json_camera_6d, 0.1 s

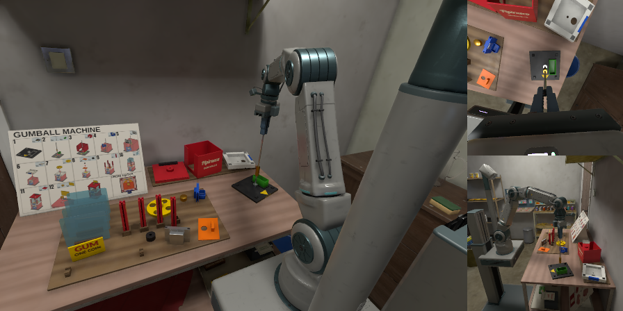R 126 -101 945, -9 89 45, 66 -28 70, 6. Base. Camera 615, 9 -89 -45
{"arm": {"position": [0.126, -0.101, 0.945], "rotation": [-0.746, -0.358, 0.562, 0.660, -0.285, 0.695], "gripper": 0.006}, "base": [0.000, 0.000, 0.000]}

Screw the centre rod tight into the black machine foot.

{"arm": {"position": [0.125, -0.100, 0.946], "rotation": [-0.377, -0.446, 0.812, 0.922, -0.096, 0.375], "gripper": 0.000}, "base": [0.000, 0.000, 0.000]}
